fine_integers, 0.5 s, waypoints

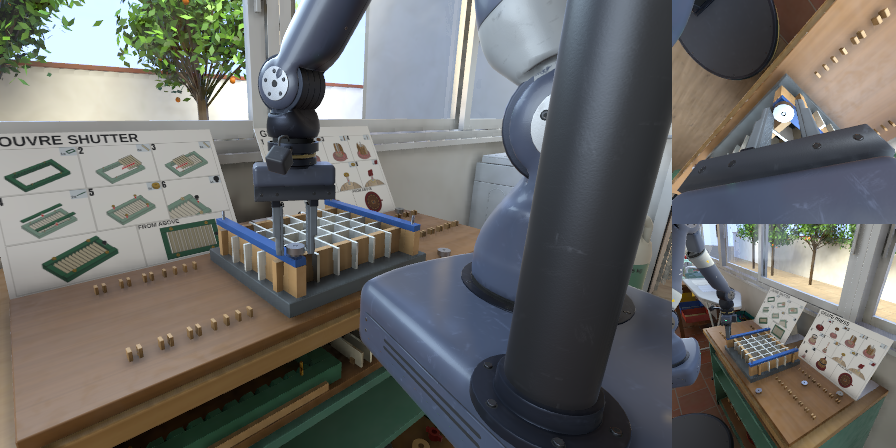R 318 193 123, 0 0 -100, 23 97 0, 34. Base. Camera -182 360 317, 87 -40 -29, -42 -91 2
31785,19320,12287,-3573,-31174,18,3381,0,0,0

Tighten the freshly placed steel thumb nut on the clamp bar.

31788,19365,12253,-3375,-31189,-11,0,10,12,0
